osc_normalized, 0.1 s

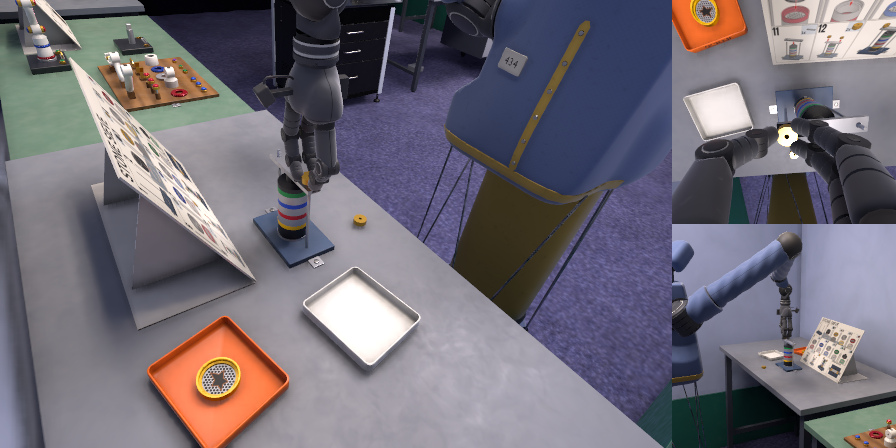R 681 -11 1000, -1 0 -100, -14 -99 0, 14, tips 0 -18 176, 15 18 177, -15 19 178. Base. Camera 968 431 1347, -47 -60 -65, -82 56 8

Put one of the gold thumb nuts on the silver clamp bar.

[0.003, 0.002, 0.000, -0.001, 0.000, -0.292, 1.00, 0.000, 0.000, 0.000, 0.000, 0.000, 0.000, 0.000, 0.000, 0.000, 0.000, 0.000, 0.000]
